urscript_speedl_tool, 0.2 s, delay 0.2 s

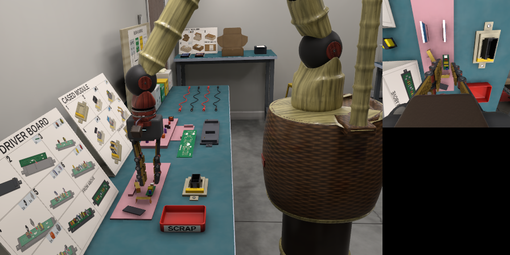R -137 459 919, 0 100 0, 100 0 -9, 26. Camera 1339, -1 33 95, 100 4 0

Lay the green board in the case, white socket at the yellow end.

speedl(in_tool([-0.001, -0.001, 0.027, 0.00, -0.02, -0.02]), a=5)
rq_move(204)
